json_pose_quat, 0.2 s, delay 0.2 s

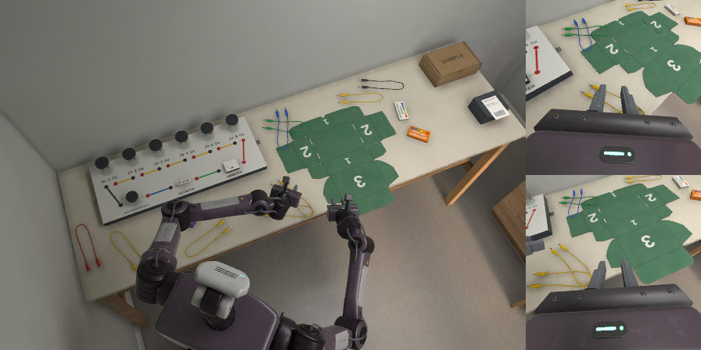R 669 -169 1005, 69 33 -64, 44 -90 0, 27. L 657 22 1002, 77 3 -64, 4 -100 0, 27. Base. Camera -93 -185 2612, 42 18 -89, 40 -92 0
{"right": {"position": [0.669, -0.169, 1.005], "rotation": [0.094, -0.883, -0.203, -0.413], "gripper": 0.027}, "left": {"position": [0.657, 0.022, 1.002], "rotation": [0.008, -0.906, -0.020, -0.423], "gripper": 0.027}, "base": [0.000, 0.000, 0.000]}

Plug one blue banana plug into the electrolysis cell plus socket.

{"right": {"position": [0.671, -0.170, 1.003], "rotation": [0.094, -0.883, -0.203, -0.412]}, "left": {"position": [0.659, 0.021, 1.000], "rotation": [0.009, -0.906, -0.020, -0.422]}, "base": [0.075, -0.035, 0.099]}
